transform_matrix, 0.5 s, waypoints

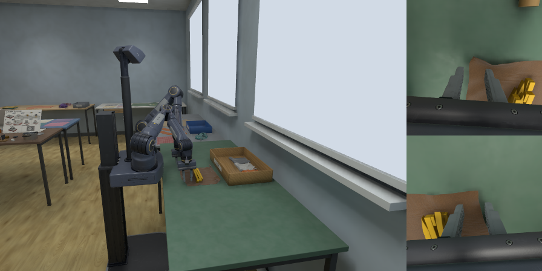R 321 -176 40, 5 0 -100, -100 -1 -5, 33. L 300 71 41, 5 1 -100, 100 1 5, 33. Base. Camera 144 -1588 688, 19 95 -25, 98 -19 0
right matrix: 0.009 -0.999 0.046 0.321 -1.000 -0.009 -0.001 -0.176 0.002 -0.046 -0.999 0.040; gripper: 0.033
left matrix: -0.009 0.999 0.045 0.300 1.000 0.009 0.006 0.071 0.005 0.045 -0.999 0.041; gripper: 0.033
base: 0.000 0.000 0.000

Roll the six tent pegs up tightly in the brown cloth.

right matrix: 0.009 -0.999 0.048 0.321 -1.000 -0.009 0.006 -0.178 -0.005 -0.048 -0.999 0.012
left matrix: -0.010 0.999 0.048 0.300 1.000 0.009 0.005 0.071 0.004 0.048 -0.999 0.011
